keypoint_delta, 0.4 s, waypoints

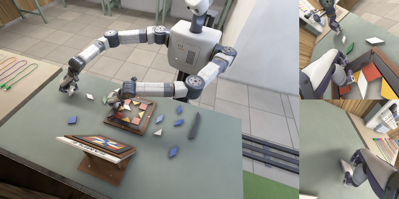R -508 772 675, 0 100 0, -94 0 -33, 23, tips 16 21 106, 17 73 108, 7 44 74, -10 40 66, -21 39 60. L -179 749 556, 0 100 1, 94 0 -34, 10, tips 17 -29 107, 18 -63 109, 6 -44 63, -10 -42 56, -22 -41 51. Base. Camera 786, 2 78 63, 100 -3 0

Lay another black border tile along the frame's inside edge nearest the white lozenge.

R500508500501499500501499500t500500500i500500500m500500500r500500501l500499500 L498507503495500500513500494t500494497i501508496m500500500r500500500l500500500 B500500500
